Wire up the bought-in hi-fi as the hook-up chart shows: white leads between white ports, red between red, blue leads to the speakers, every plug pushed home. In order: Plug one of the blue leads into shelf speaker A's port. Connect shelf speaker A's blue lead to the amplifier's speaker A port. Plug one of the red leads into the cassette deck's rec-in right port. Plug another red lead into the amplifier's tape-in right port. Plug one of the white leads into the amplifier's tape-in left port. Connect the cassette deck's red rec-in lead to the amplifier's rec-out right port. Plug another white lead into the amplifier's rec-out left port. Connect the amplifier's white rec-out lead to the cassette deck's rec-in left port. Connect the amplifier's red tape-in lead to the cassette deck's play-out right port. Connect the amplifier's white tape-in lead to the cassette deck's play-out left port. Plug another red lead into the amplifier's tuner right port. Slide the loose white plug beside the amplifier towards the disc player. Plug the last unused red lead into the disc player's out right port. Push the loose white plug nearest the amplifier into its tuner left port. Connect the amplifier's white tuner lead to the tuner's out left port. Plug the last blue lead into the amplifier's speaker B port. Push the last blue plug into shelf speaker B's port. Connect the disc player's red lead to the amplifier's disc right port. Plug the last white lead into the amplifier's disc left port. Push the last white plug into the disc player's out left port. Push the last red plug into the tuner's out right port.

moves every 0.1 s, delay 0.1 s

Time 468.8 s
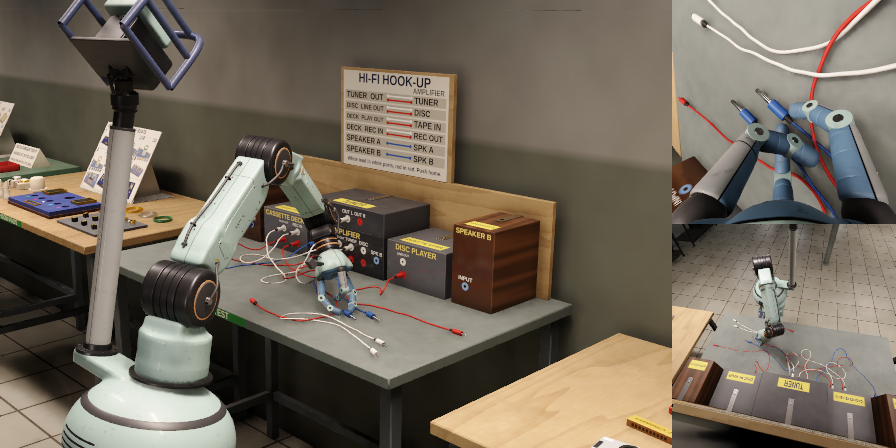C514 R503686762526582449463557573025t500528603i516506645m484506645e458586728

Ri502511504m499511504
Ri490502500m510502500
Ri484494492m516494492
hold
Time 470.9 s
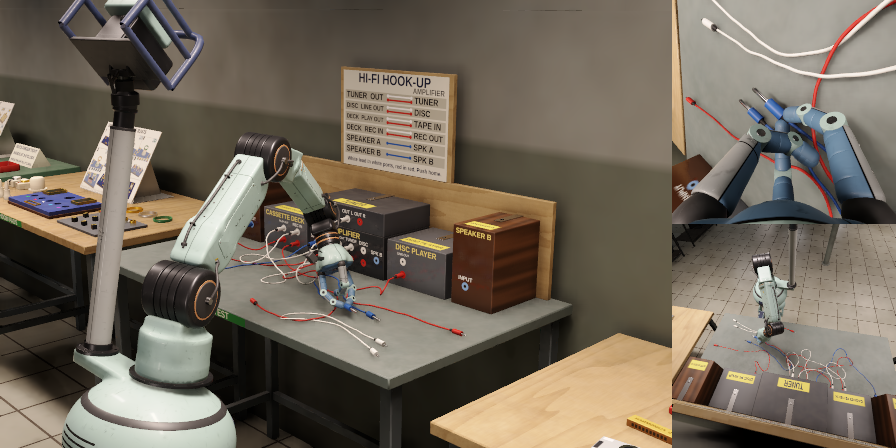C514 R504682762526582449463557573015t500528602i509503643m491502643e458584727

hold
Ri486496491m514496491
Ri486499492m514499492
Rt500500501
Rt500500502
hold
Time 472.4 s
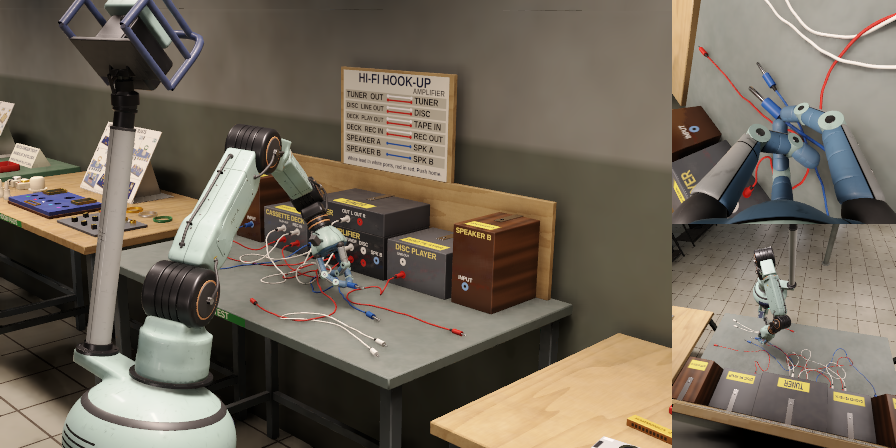C514 R505671775546581463436559550014t500528601i508499642m492499642e451578725

R501495534499465498500
R501498533500465498500
R501499533500465499500
R501501533500465499500
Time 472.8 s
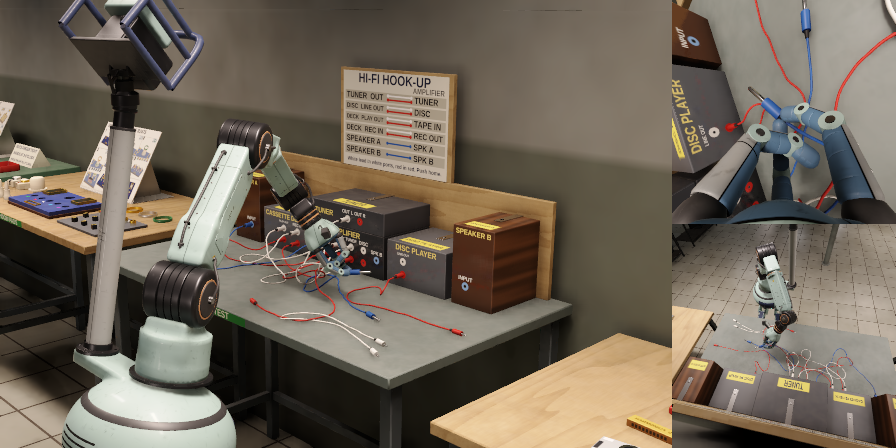C514 R505669790560579491421561510014t500528602i508499642m492499642e448575723

R502503533501465498500
R503504533501465498500
R504505533501464499500
R505508532501467499500
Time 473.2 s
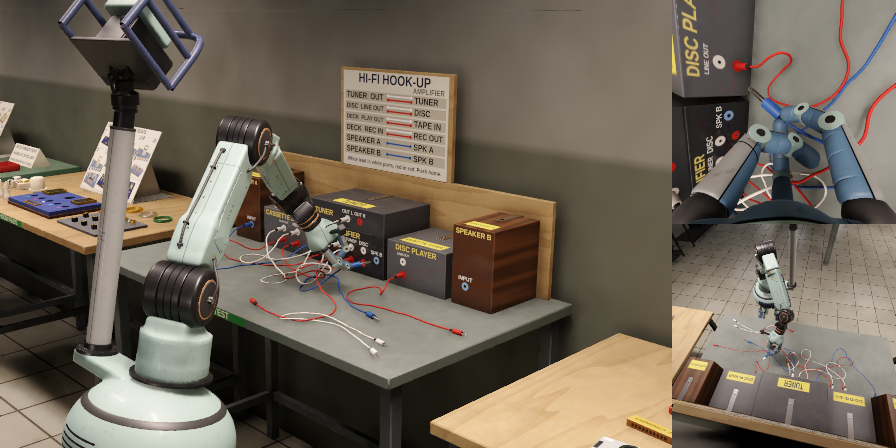C514 R506671806558578523428562469014t500528601i508499642m492499642e450574722

R511511531501474499500
R517512527501482500500
R517510519
R514507511501497500500
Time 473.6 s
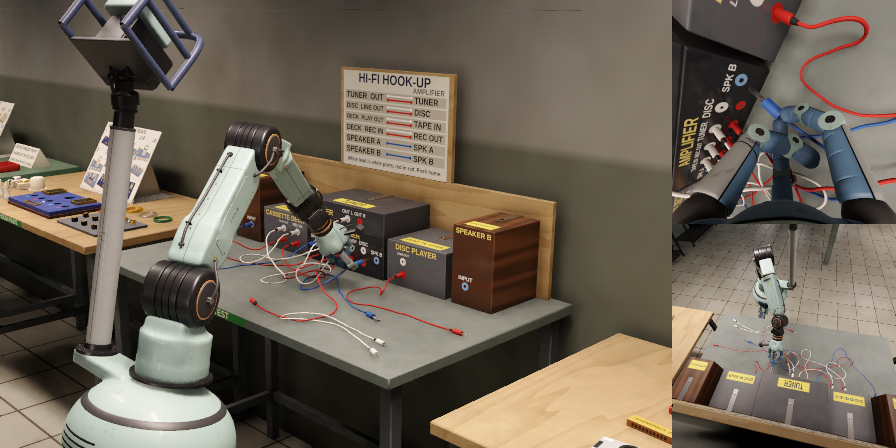C514 R511675819547578542443563447014t500528602i508499642m492499642e455580725

R508504504501499500500
R503501501
hold
hold
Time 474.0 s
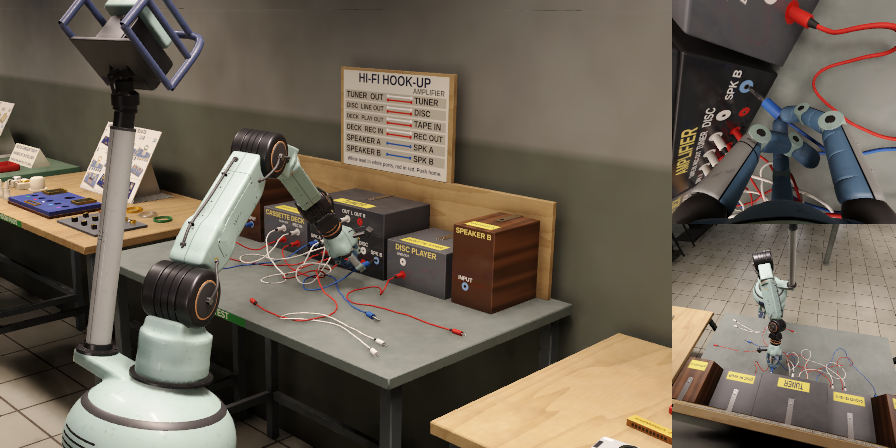C514 R514676821547577543444563447014t500528602i508499642m492499642e456582726

R500500502501500500500
R501500505501501501500
R501502506
R501503505
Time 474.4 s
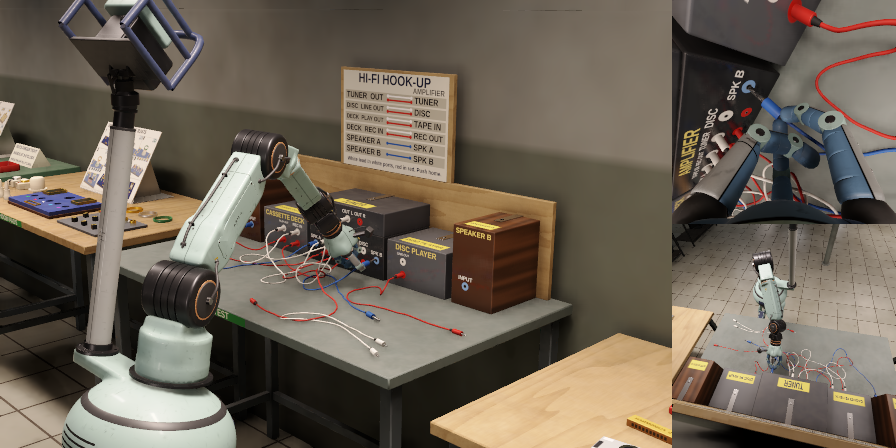C514 R514677823546577543443563448014t500528602i508499642m492499642e456583727

R501503504
R501503503
R501503504
R501502504
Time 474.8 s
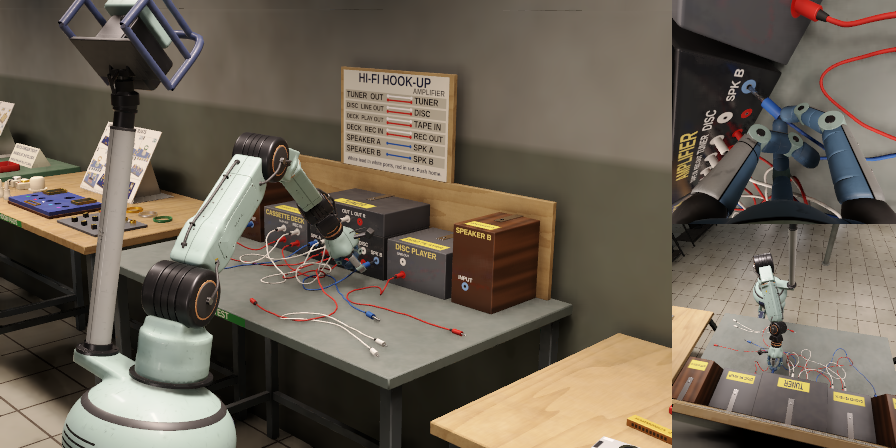C514 R514678824546577543443563448014t500528602i508499642m492499642e457585729

R503498503
R504493502
R503493502
R501497501
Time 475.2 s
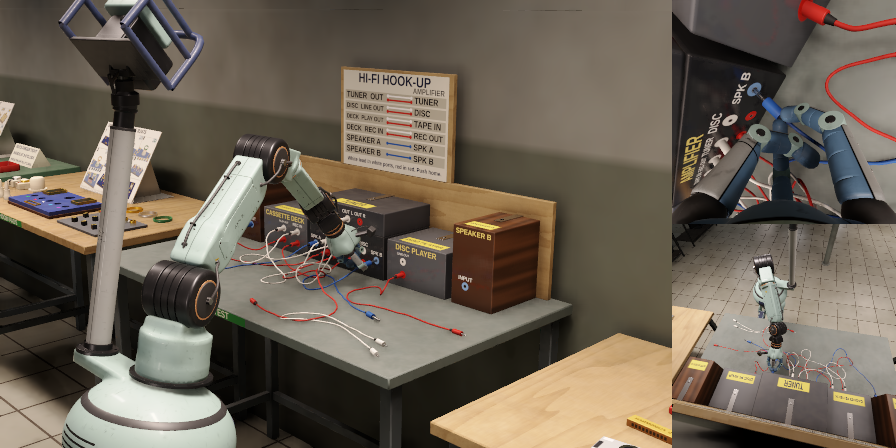C514 R516676825546577543443563448014t500528602i508500642m492499642e457585729

hold
hold
R503499502501500499500
R505498504502500498500
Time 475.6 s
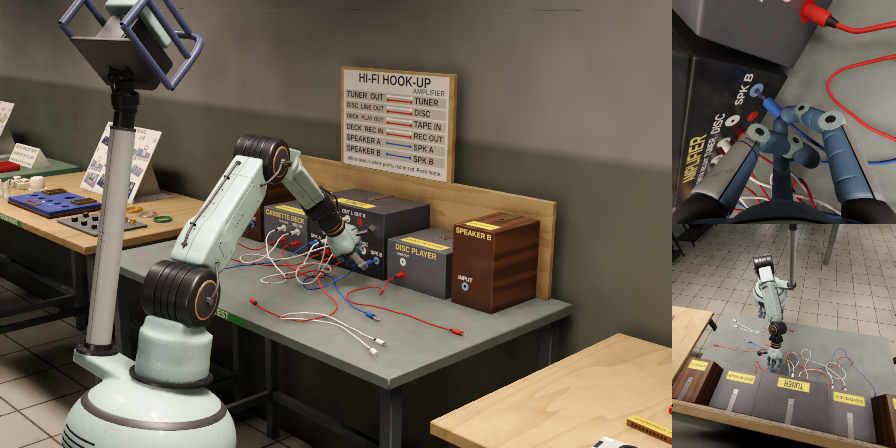C514 R516676826547577543443564448014t500528602i509500642m492500642e457586729

R507497505
R508496506
R509496508
R509497508
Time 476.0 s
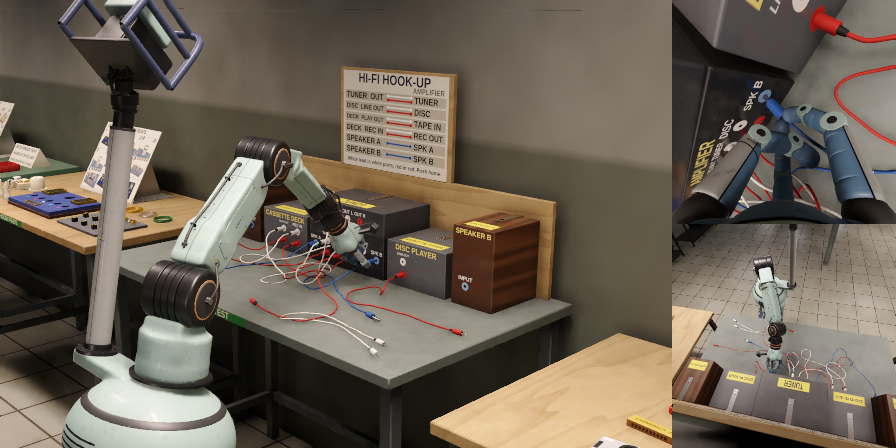C514 R519675828548576544444565449015t500528602i509504643m492503643e458587730

R510497509
R511498510t500500499i485492491m514492491
R511499510i485492491m514492491
R510499508t500500501
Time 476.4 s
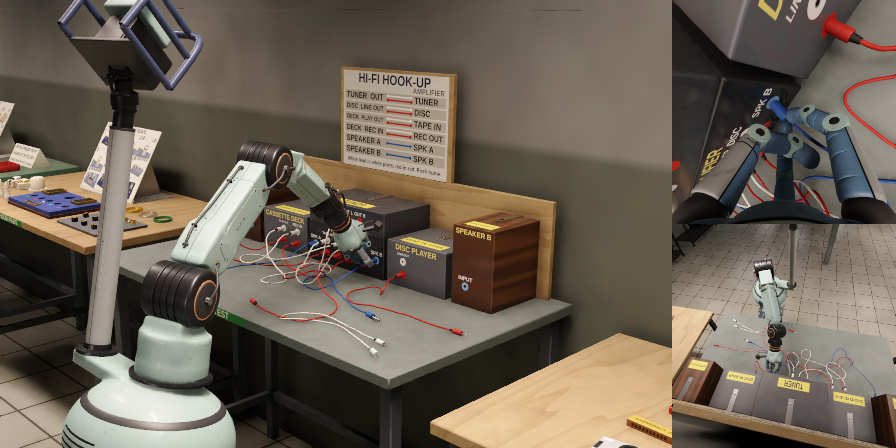C514 R521674830547576544444564449017t500528601i509507643m492507643e459590731

R508499506
hold
R504501503
R502503501
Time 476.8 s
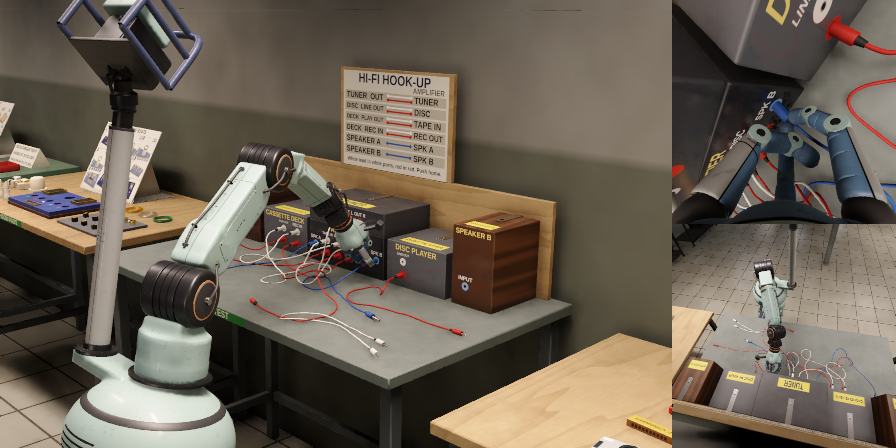C514 R521674830547576544444565449019t500528602i509508644m492508644e459590731

R499504499
R496504497
R496504496
R496502496t500500499
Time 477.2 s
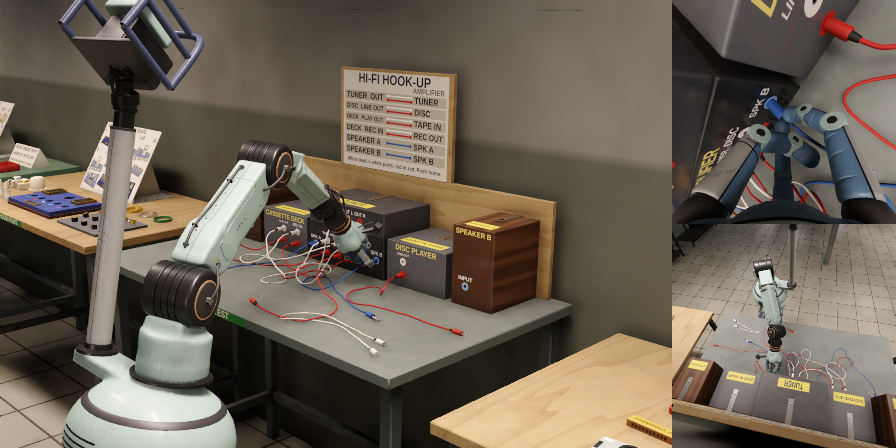C514 R520675829548576544444565449014t500528602i509501642m492501642e459589731

R497501497i486499493m514499493
Ri486501493m514501493
Rt500500501
hold
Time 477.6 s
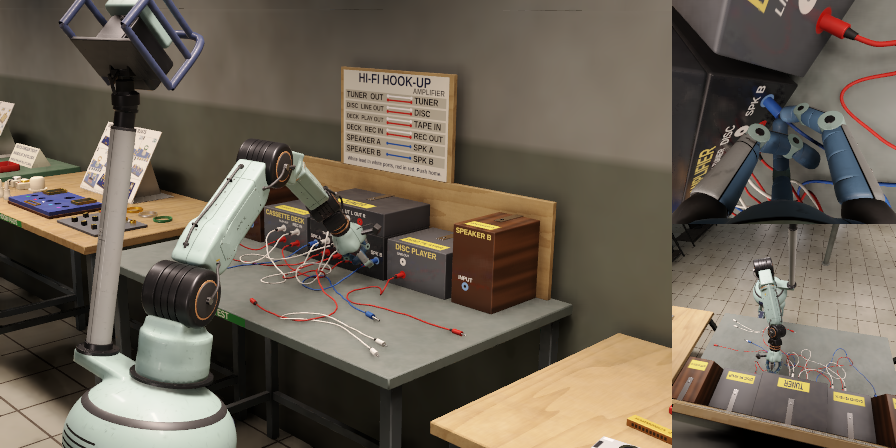C514 R520676829548576545444565449014t500528601i508499642m492499642e458588730

Ri505504501m494504501
Rt500500498i507504499m493504499
Rt500499497
Ri507504499m492505500
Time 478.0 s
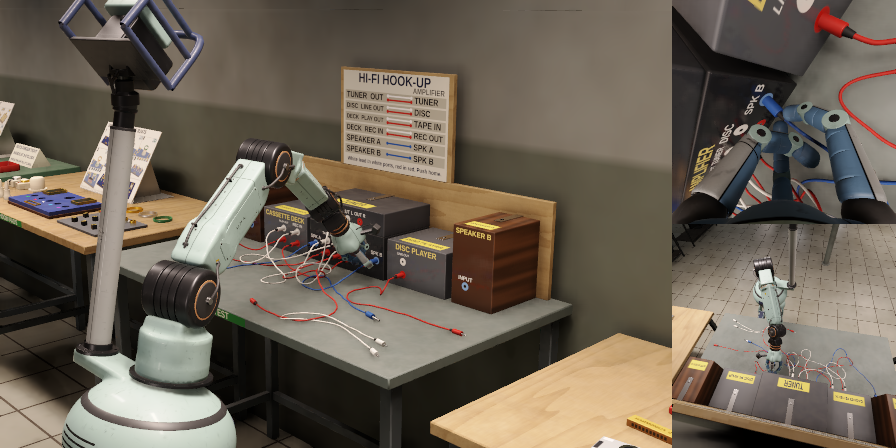C514 R519676828548576544444565449020t500528600i513502641m487502641e458588730

Ri506506503m494506503
Ri503505504m498505504
Rt500500501i499503503m501503503
Rt500501502i499502503m501502503
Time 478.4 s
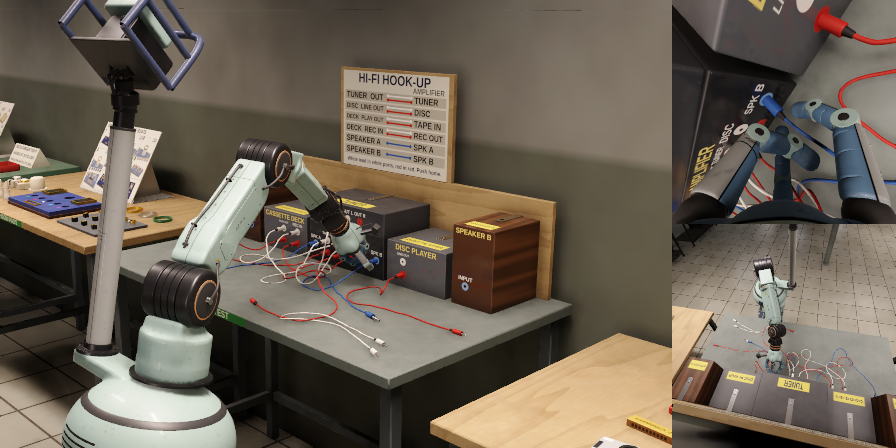C514 R519676828548576544444565449028t500527600i518508645m483508645e458588730

Rm501501502
Rt500501502
hold
Ri499500500
hold
R499499499
R496495496
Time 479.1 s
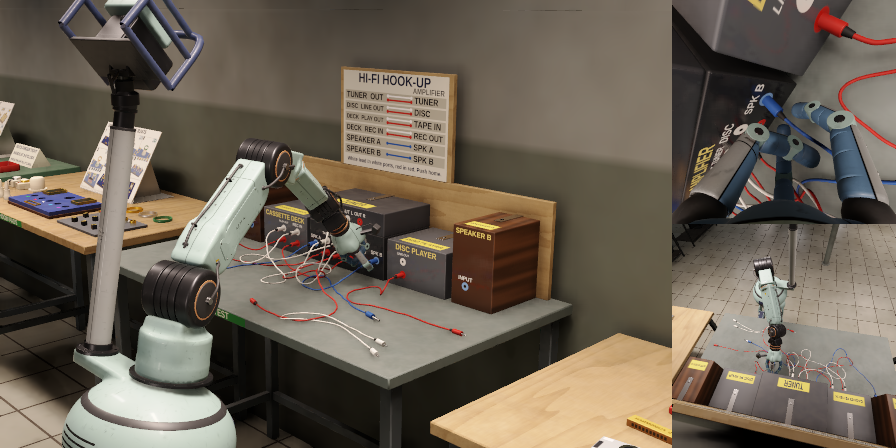C514 R519676828548576544444565449028t500529602i517509646m483509647e458588730

R493490492500501500500
R488483483500506499500
R484481474500513499500
R488488467501524499500
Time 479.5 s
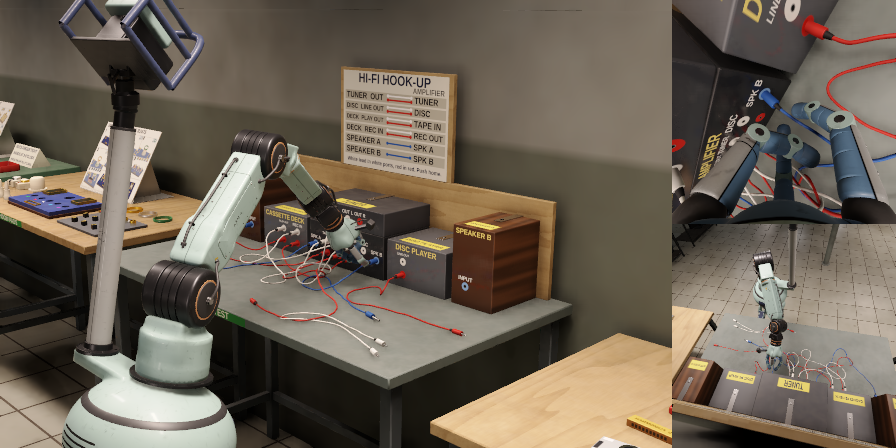C514 R514669821552575540440566455028t500529602i516509646m483509647e454580725

R495498464501533499500
R499502464500537499500
R499503464500538499500
R499502463500539499500
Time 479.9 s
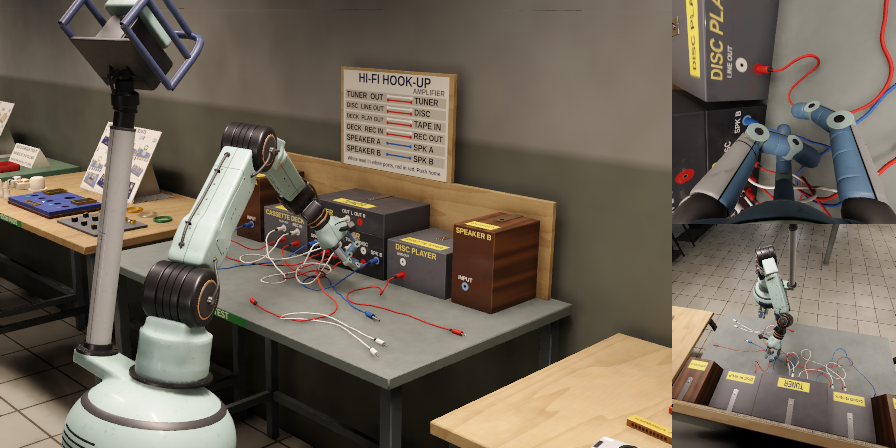C514 R513669804567574510427567491028t500529602i516509646m483509647e450579726

R499501463499539499500
R499504464499539499500
R500506464499539499500
R501508463498538499500
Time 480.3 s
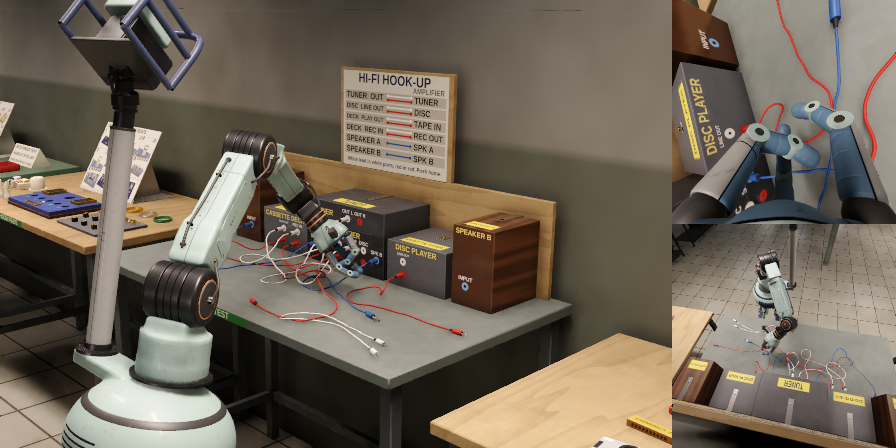C514 R513670788562573472434568532028t500529602i516509646m483509647e451585731

R501510463498538499500
R501511466498536499500
R501512470498532499500
R501509478499523500500
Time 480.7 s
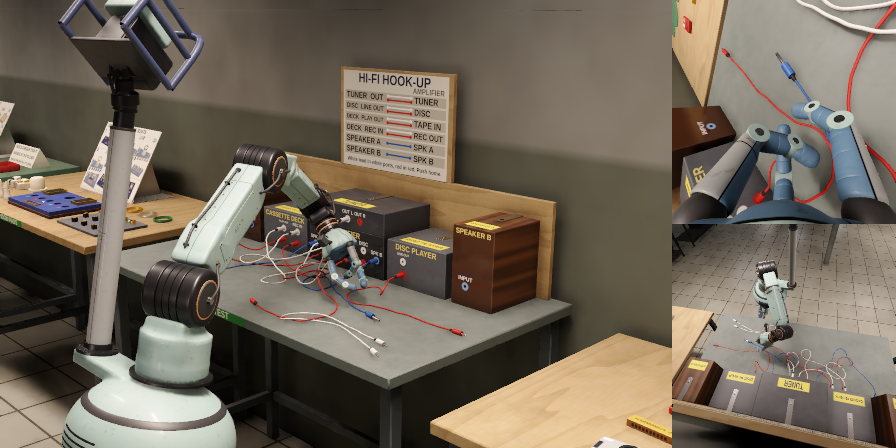C514 R513674772541571443460570558028t500529602i516509646m483509647e457594735

R500506487499513500500
R500503494499506500500
hold
hold
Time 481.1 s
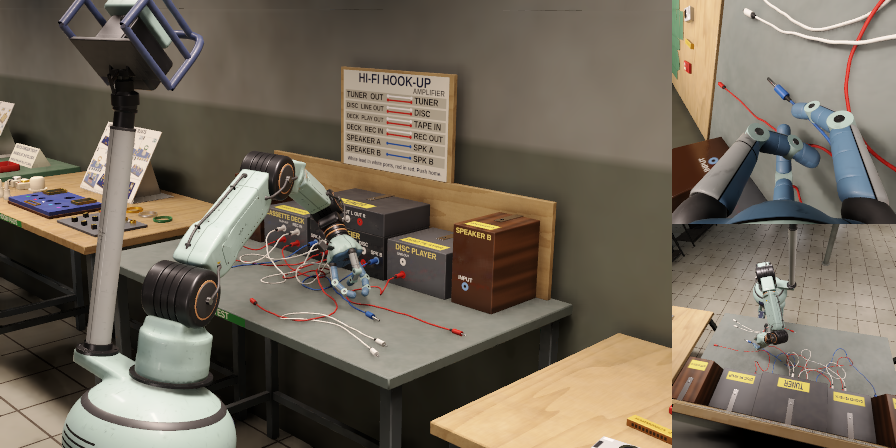C514 R513676769534570438467571562028t500529602i516509646m483509647e460596735

hold
R502502496
R504506491
R508511485
